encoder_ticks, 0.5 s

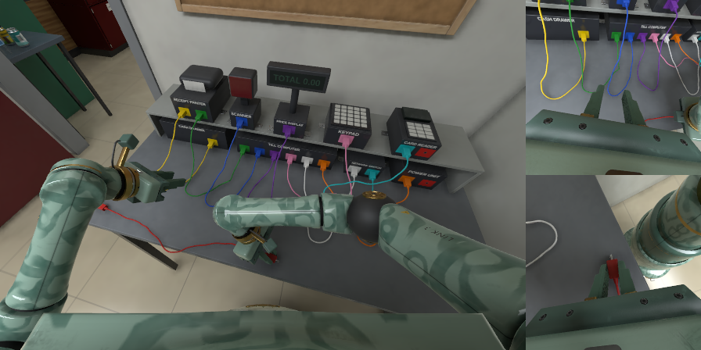R joints 54 -1 -95 80 114 -137 -104, 281 -20 30, -22 -44 -87, -89 46 -1, 18. L joints 3 29 -1 132 71 -96 22, 430 232 198, 59 -37 -72, -53 -85 0, 33. Torso joints 400. Base. Head 0 53. Camera 120 0 629, 60 0 -80, 0 -100 0
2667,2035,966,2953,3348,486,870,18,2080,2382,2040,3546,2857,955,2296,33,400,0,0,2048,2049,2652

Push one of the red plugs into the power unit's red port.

2774,2201,994,3165,3467,591,1102,0,2080,2382,2040,3547,2857,955,2296,33,400,0,0,2048,2048,2652
